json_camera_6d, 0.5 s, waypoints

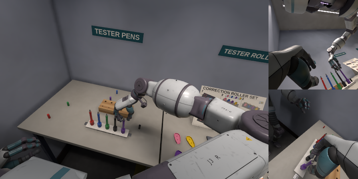R -58 170 772, 3 80 59, -100 -4 9, 22, tips 21 37 153, 34 79 155, 9 79 155. L -470 280 616, 71 -12 69, -28 86 43, 30, tips 22 -33 154, 30 -83 155, 6 -84 154. Base. Camera 1598, 8 -80 -60
{"right": {"position": [-0.058, 0.170, 0.772], "rotation": [-0.094, 0.594, -0.799, -0.995, -0.035, 0.090], "gripper": 0.022, "thumb": [0.021, 0.037, 0.153], "index": [0.034, 0.079, 0.155], "middle": [0.009, 0.079, 0.155]}, "left": {"position": [-0.470, 0.280, 0.616], "rotation": [0.647, 0.499, -0.577, -0.278, 0.859, 0.430], "gripper": 0.030, "thumb": [0.022, -0.033, 0.154], "index": [0.030, -0.083, 0.155], "middle": [0.006, -0.084, 0.154]}, "base": [0.000, 0.000, 0.000]}

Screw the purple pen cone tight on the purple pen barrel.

{"right": {"position": [-0.060, 0.171, 0.776], "rotation": [0.817, 0.397, -0.418, -0.576, 0.539, -0.615], "gripper": 0.022, "thumb": [0.021, 0.037, 0.153], "index": [0.034, 0.079, 0.155], "middle": [0.009, 0.079, 0.155]}, "left": {"position": [-0.470, 0.280, 0.616], "rotation": [0.646, 0.499, -0.578, -0.278, 0.859, 0.430], "gripper": 0.030, "thumb": [0.022, -0.033, 0.154], "index": [0.030, -0.083, 0.154], "middle": [0.006, -0.083, 0.154]}, "base": [0.000, 0.000, 0.000]}
